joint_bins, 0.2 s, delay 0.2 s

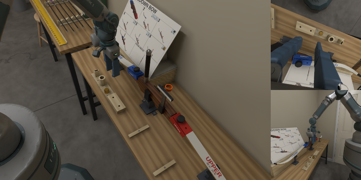R joints -37 34 108 0 38 15, 448 318 196, 0 0 -100, -37 93 0, 42. Torso joints 258. Base. Camera 389 -381 843, 17 63 -76, 97 -23 3

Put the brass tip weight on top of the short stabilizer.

123 138 132 131 113 55 118 128 128 128 128
